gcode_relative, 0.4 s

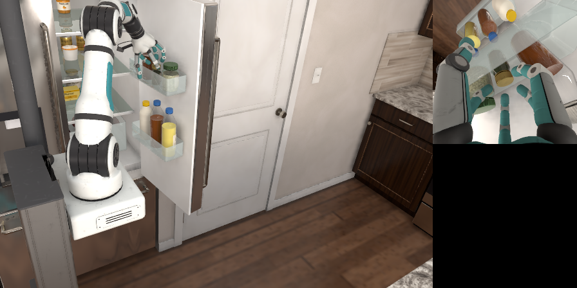R 486 561 1486, 51 11 -85, 83 17 52, 88, tips 0 -90 147, 32 -11 147, 19 26 146, -19 26 146, -32 -11 147. Camera -143 -858 2019, 49 70 -51, 84 -53 9

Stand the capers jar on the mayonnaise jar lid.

G91 G1 X8.8 Y0.7 Z-18.7 A0.0 B0.0 C0.0 S88.2
